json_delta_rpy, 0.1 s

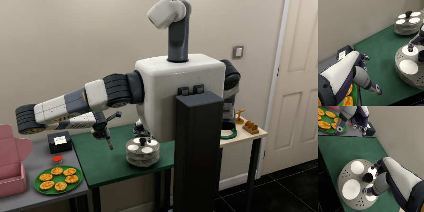R 431 -9 147, 0 0 -100, 84 55 0, 48, tips 15 4 125, 15 89 126, 6 44 74, -10 40 65, -22 40 58. L 451 173 156, 0 -26 -97, -100 0 0, 71, tips 15 12 123, 16 -106 124, 6 -44 74, -10 -40 66, -22 -39 60. Base. Camera -887 499 937, 84 -38 -39, -41 -91 1

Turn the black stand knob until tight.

{"right": {"position": {"x": 0.2, "y": -2.5, "z": 14.3}, "little": {"little_x": 0.9, "little_y": -0.1, "little_z": 1.1}}}
